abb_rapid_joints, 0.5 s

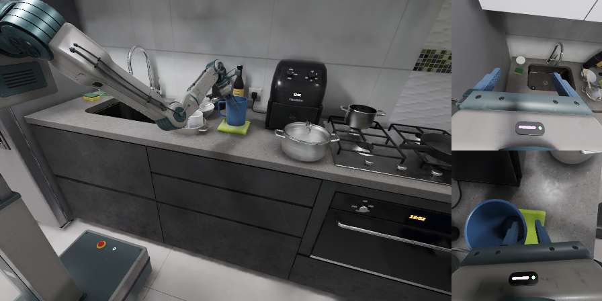R joints 35 30 74 -4 -98 62, 656 -611 1035, 12 -52 -85, -98 -20 -2, 35. L joints 34 137 125 118 -47 33, 426 391 1566, 82 0 -58, 0 -100 0, 110. Torso joints 874. Camera -368 -835 1411, 82 22 -52, 28 -96 3
T_ROB_R: MoveAbsJ [35.5,30.0,74.5,-4.0,-97.6,62.4], vmax, fine, tool0;
T_ROB_R: g_MoveTo 35.3;
T_ROB_L: MoveAbsJ [33.8,136.6,125.2,118.2,-46.9,32.9], vmax, fine, tool0;
T_ROB_L: g_MoveTo 110.0;
Set_torso [873.6];

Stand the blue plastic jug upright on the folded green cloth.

T_ROB_R: MoveAbsJ [38.2,31.0,78.7,-3.7,-104.0,60.4], vmax, fine, tool0;
